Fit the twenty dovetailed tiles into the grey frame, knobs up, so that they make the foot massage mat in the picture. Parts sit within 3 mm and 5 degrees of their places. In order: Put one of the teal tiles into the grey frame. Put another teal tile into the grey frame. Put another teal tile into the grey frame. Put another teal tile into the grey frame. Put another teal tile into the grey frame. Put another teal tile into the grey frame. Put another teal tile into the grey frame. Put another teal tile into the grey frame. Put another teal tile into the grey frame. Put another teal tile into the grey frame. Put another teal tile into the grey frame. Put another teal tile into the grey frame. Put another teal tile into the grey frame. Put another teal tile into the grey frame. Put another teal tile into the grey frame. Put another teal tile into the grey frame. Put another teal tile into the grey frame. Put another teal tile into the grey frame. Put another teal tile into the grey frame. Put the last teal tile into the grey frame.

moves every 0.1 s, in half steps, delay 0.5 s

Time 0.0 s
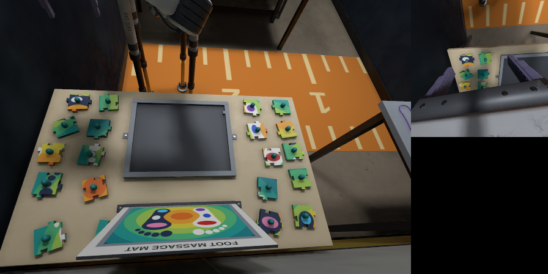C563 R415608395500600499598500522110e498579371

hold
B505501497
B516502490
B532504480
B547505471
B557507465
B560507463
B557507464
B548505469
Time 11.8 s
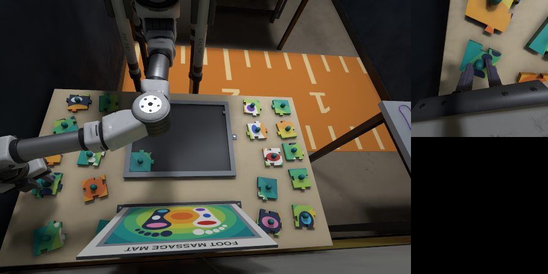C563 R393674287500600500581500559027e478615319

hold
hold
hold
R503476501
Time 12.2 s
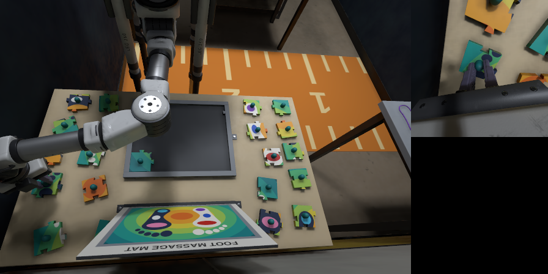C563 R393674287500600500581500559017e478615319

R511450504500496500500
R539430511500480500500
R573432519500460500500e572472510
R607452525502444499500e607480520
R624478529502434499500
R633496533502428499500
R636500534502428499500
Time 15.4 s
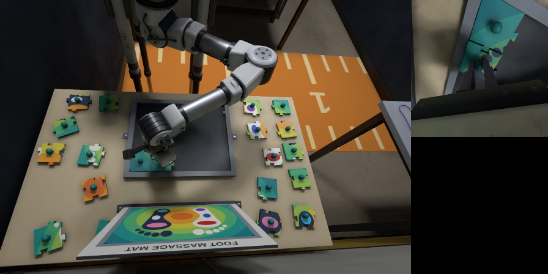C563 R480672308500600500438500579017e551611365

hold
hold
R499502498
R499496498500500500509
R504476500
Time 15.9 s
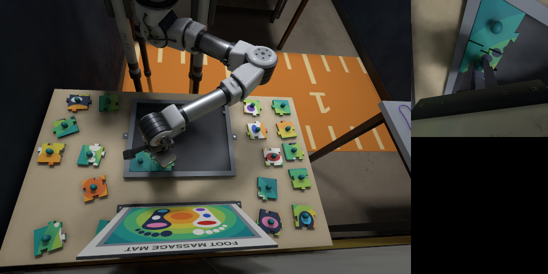C563 R480674309500600501438500579017e552611365

R517454503
R553446507500502500500
R591452512
R623472517498504501500
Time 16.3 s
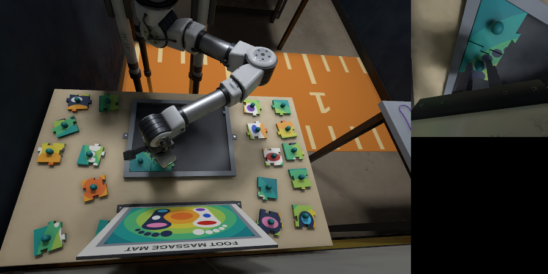C563 R480674308500600500438500579036e551611365

R635490519
R639500517500502500500
R637500518502502499500
R637500518502504499500
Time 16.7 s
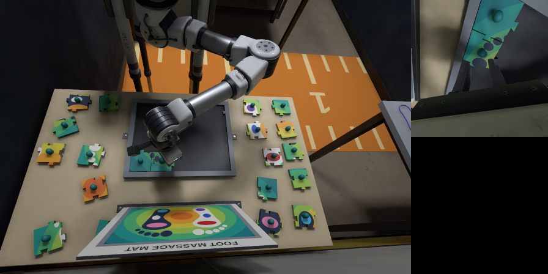C563 R490664309500600500439500579036e555607373

R638500520
R640502519499502498500
R639500517499502498500
R639500517499504498500e503514541
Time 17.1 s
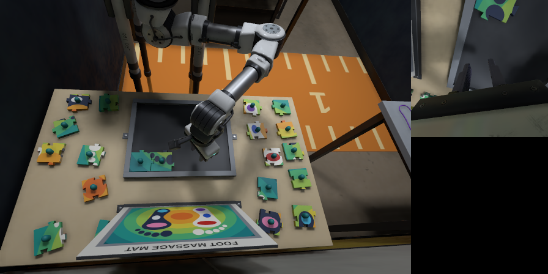C563 R518663313499600500440500580036e561609393

R637500518
R637502518500502500500
R637500518500502500500
R639500517499504498500
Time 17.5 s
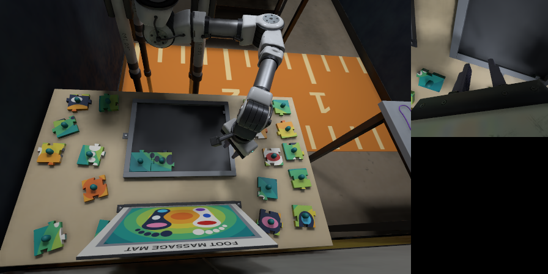C563 R546663317500600500442500582036e563610406

R636502516
R622506515499502498500
R602512511
R571516507499502498500
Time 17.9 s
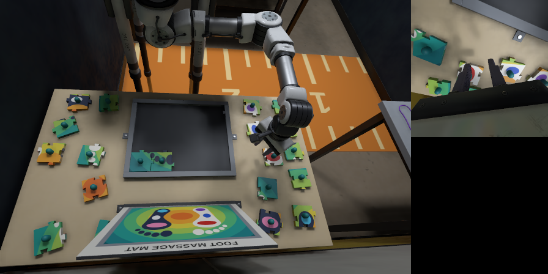C563 R574663320499600500444499583036e563612410

R545518504
R520514499
hold
hold
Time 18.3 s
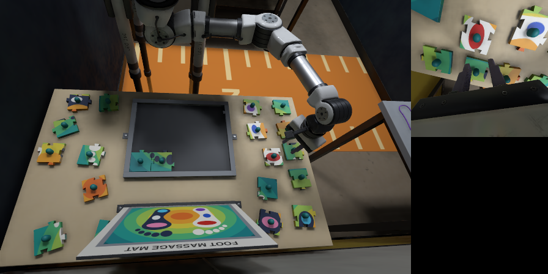C563 R599664324499600500445500584036e563613407

hold
hold
R501520502
R502538504500500500491
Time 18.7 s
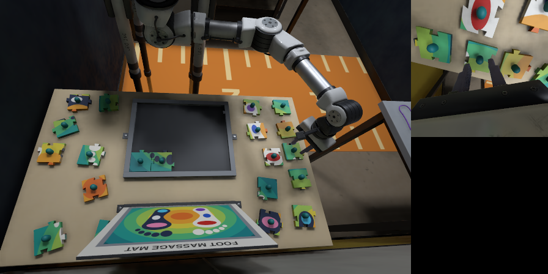C563 R605667324500600500446500584036e563614405

R502542504
R502528499
R500514500
R500506500
hold
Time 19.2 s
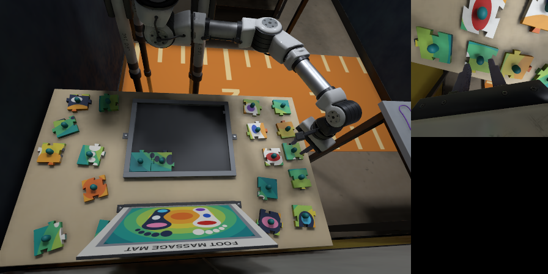C563 R605669324500600500446500584036e563616406

R500500500500500500473
hold
hold
hold
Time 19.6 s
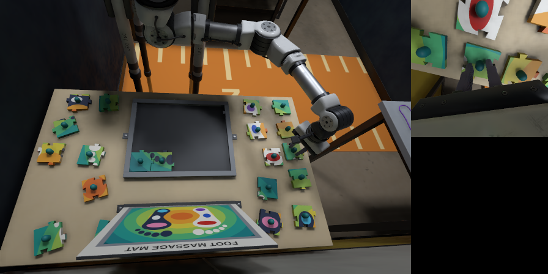C563 R605674325500600500446500584027e563618406

hold
hold
R497474499
R488448499500496500500
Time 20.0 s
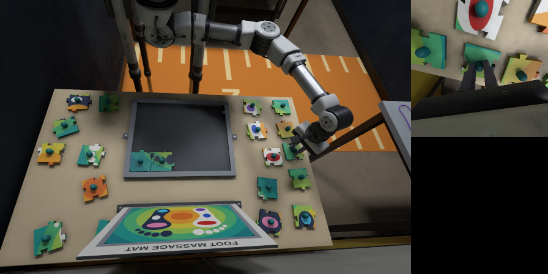C563 R605674325500600500446500584017e563618406

R456428493500482500500
R418432488501466502500
R385454482503452501500
R369480481503446501500
R359498479501442502500e500498509
R357500478501442502500
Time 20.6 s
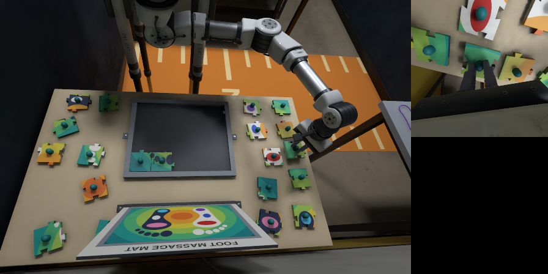C563 R602666324500600499442501581017e563614407

R357500478501442502500
R357500478501442502500
R357500478501440502500
R355502479501440502500
